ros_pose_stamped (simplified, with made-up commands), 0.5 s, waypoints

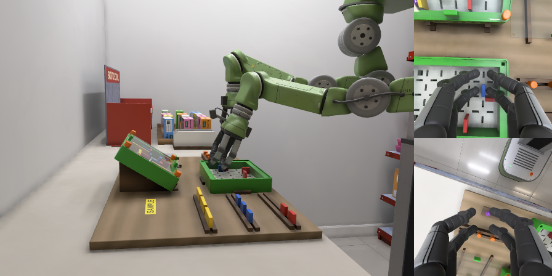R 460 -335 114, 0 0 -100, -34 94 0, 23, tips 18 -20 147, 18 19 146, -18 19 147, -18 -19 147. L 558 -116 58, 42 0 -91, 0 -100 0, 12, tips 18 14 147, 18 -14 147, -18 -14 147, -18 14 146. Base. Camera 749 857 277, -16 -98 -15, -99 16 2
right_pose: {position: {x: 0.4597, y: -0.3352, z: 0.1144}, orientation: {x: -0.172, y: 0.985, z: -0.001, w: 0.001}}
right_gripper: {position: 0.0229}
right_thumb: {thumb_x: 0.0184, thumb_y: -0.0196, thumb_z: 0.1466}
right_index: {index_x: 0.0184, index_y: 0.0193, index_z: 0.1462}
right_middle: {middle_x: -0.0184, middle_y: 0.0189, middle_z: 0.1467}
right_ring: {ring_x: -0.0184, ring_y: -0.0189, ring_z: 0.1467}
left_pose: {position: {x: 0.5577, y: -0.1155, z: 0.0582}, orientation: {x: -0.976, y: 0.001, z: -0.217, w: 0.001}}
left_gripper: {position: 0.0115}
left_thumb: {thumb_x: 0.0184, thumb_y: 0.0140, thumb_z: 0.1466}
left_index: {index_x: 0.0184, index_y: -0.0136, index_z: 0.1465}
left_middle: {middle_x: -0.0184, middle_y: -0.0141, middle_z: 0.1466}
left_ring: {ring_x: -0.0184, ring_y: 0.0137, ring_z: 0.1463}
base: {forward: 0.0000, left: 0.0000, turn_left: 0.000}

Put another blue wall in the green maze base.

right_pose: {position: {x: 0.4598, y: -0.3354, z: 0.1143}, orientation: {x: -0.172, y: 0.985, z: -0.001, w: 0.001}}
right_gripper: {position: 0.0234}
right_thumb: {thumb_x: 0.0184, thumb_y: -0.0198, thumb_z: 0.1466}
right_index: {index_x: 0.0184, index_y: 0.0196, index_z: 0.1463}
right_middle: {middle_x: -0.0184, middle_y: 0.0198, middle_z: 0.1461}
right_ring: {ring_x: -0.0184, ring_y: -0.0198, ring_z: 0.1461}
left_pose: {position: {x: 0.5581, y: -0.1122, z: 0.0827}, orientation: {x: -0.976, y: 0.014, z: -0.217, w: -0.001}}
left_gripper: {position: 0.0155}
left_thumb: {thumb_x: 0.0184, thumb_y: 0.0160, thumb_z: 0.1465}
left_index: {index_x: 0.0184, index_y: -0.0156, index_z: 0.1465}
left_middle: {middle_x: -0.0184, middle_y: -0.0147, middle_z: 0.1465}
left_ring: {ring_x: -0.0184, ring_y: 0.0157, ring_z: 0.1463}
base: {forward: -0.0001, left: -0.0001, turn_left: 0.000}
